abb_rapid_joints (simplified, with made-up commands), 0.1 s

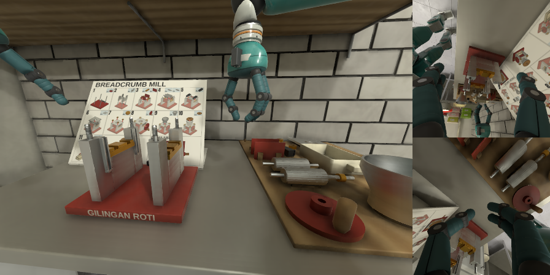R joints 103 67 -80 96 -74 91 26, 478 -229 159, -1 -1 -100, -91 -41 1, 22, tips 0 -20 144, 12 19 146, -12 19 145. L joints 85 56 -46 77 -73 98 34, 519 172 197, -7 -42 -90, 99 -17 0, 126, tips 0 75 146, 12 -74 147, -12 -74 147. Torso joints 481. Base. Head -20 14. Camera 196 -32 187, 91 -33 -24, -34 -94 0
T_ROB_R: MoveAbsJ [103.1,67.2,-80.4,95.6,-74.2,90.9,25.8], v10, fine, tool0;
T_ROB_R: g_MoveTo 21.6;
T_ROB_R: Set_thumb [0.0,-19.7,144.2];
T_ROB_R: Set_index [11.5,18.6,145.7];
T_ROB_R: Set_middle [-11.5,19.2,145.4];
T_ROB_L: MoveAbsJ [84.5,56.3,-45.8,77.4,-72.7,98.3,33.9], v10, fine, tool0;
T_ROB_L: g_MoveTo 126.1;
T_ROB_L: Set_thumb [0.0,74.9,145.5];
T_ROB_L: Set_index [11.5,-73.8,146.6];
T_ROB_L: Set_middle [-11.5,-74.4,146.8];
Set_torso [481.2];
Set_base [0.0,0.0,0.0];
Set_head [-20.0,14.0];

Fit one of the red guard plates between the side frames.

T_ROB_R: MoveAbsJ [101.6,70.4,-81.5,92.8,-74.6,90.3,35.9], v300, fine, tool0;
T_ROB_R: g_MoveTo 5.0;
T_ROB_R: Set_thumb [0.0,-7.7,140.2];
T_ROB_R: Set_index [11.5,9.7,142.7];
T_ROB_R: Set_middle [-11.5,10.2,143.4];
T_ROB_L: MoveAbsJ [83.0,59.5,-45.1,78.8,-72.4,98.4,33.8], v200, fine, tool0;
T_ROB_L: g_MoveTo 125.8;
T_ROB_L: Set_index [11.5,-74.4,146.4];
T_ROB_L: Set_middle [-11.5,-73.4,147.0];
Set_base [0.1,0.0,0.0];
